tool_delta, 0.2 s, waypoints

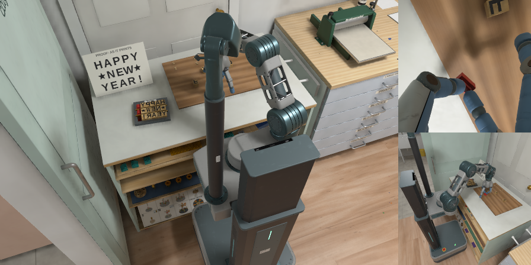R 41 1112 1199, 0 100 1, 77 0 64, 4, tips 0 -12 155, 98 0 155, 0 11 155, -98 0 156. Base. Camera 1206, -4 78 62, 100 5 0

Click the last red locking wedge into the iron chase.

R520436500500500481496t500504498i500500500m500493496r500500500
